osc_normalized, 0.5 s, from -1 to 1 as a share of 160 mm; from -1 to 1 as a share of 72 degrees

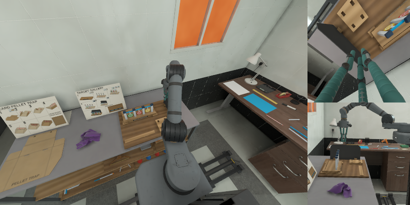R 630 -207 230, 0 3 -100, -3 100 3, 24. Base. Camera 15 142 920, 64 -23 -73, -34 -94 0

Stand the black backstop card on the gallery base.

[-0.102, -0.300, -0.142, 0.007, 0.000, -0.006, 0.62, 0.000, 0.000, 0.000]
